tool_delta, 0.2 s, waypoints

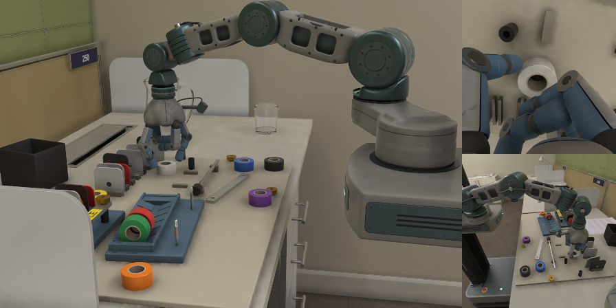R -171 429 1400, 0 100 0, -74 0 -67, 59, tips 0 -39 158, -18 0 123, 0 39 158, 22 0 94. Base. Camera 480, 0 29 96, 100 1 0

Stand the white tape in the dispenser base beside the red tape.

R500500510500500500501t500500500i493500488m500500500r502500504
